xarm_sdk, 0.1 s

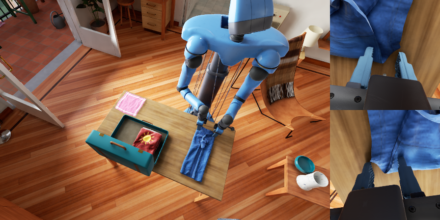R 294 -43 16, 10 8 -99, 98 -17 9, 42. L 327 91 16, 7 -12 -99, -98 17 -9, 39. Base. Camera 998 -238 1310, -52 -8 -85, -22 97 4
right.set_servo_cartesian([293.8, -43.1, 15.8, 175.1, -5.6, 80.5])
right.set_gripper_position(376)
left.set_servo_cartesian([326.7, 90.9, 16.0, -174.6, -6.0, -100.5])
left.set_gripper_position(356)
base.move(0.0, 0.0, 0.0)

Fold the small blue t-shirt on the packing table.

right.set_servo_cartesian([293.9, -43.1, 14.8, 175.0, -5.6, 80.6])
right.set_gripper_position(285)
left.set_servo_cartesian([327.6, 90.3, 14.8, -174.6, -6.0, -100.5])
left.set_gripper_position(311)
base.move(0.2, -0.1, 0.0)
